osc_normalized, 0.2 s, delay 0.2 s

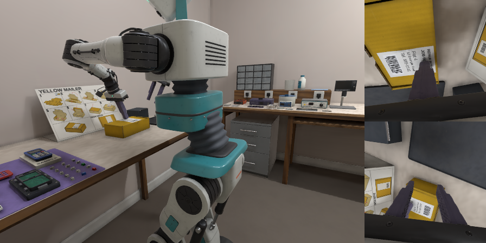R 486 -259 161, 32 28 -90, -93 -8 -36, 50. L 548 -87 81, 4 -38 -92, 100 9 1, 0. Base. Camera -343 623 300, 55 -80 -23, -83 -56 -4

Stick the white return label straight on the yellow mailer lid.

[0.000, 0.000, 0.000, 0.000, 0.000, 0.000, 0.22, -0.194, -0.013, 0.028, 0.000, 0.000, 0.000, 1.00, 0.000, 0.000, 0.000]
